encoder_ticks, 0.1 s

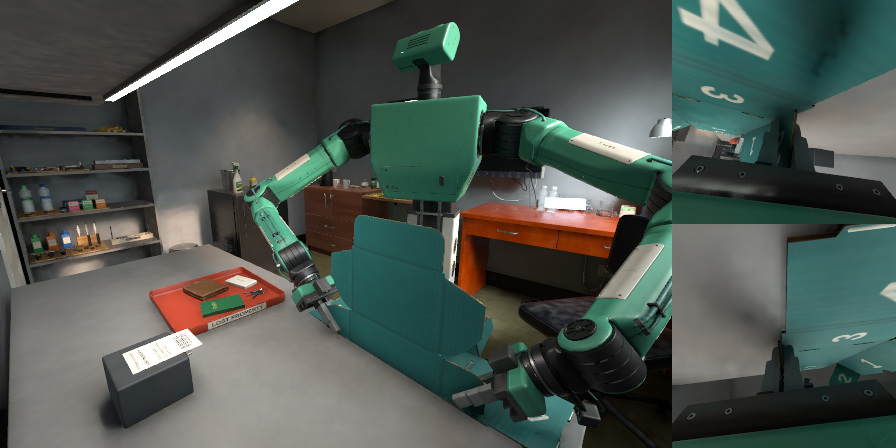R joints 44 45 -78 102 79 -30 -34, 527 -75 18, 21 72 -66, -97 25 -2, 2. L joints 63 47 -94 74 138 -49 -94, 620 220 27, 1 -77 -64, 100 2 0, 13. Torso joints 689. Base. Camera 1099 256 429, -84 -48 -23, -49 87 -2
2551,2561,1155,3205,2944,1705,1657,2,2768,2585,973,2895,3615,1494,974,13,689,0,0,2048

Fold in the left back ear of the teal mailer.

2551,2557,1151,3199,2932,1701,1667,0,2764,2645,942,3019,3581,1703,1128,12,689,0,0,2048
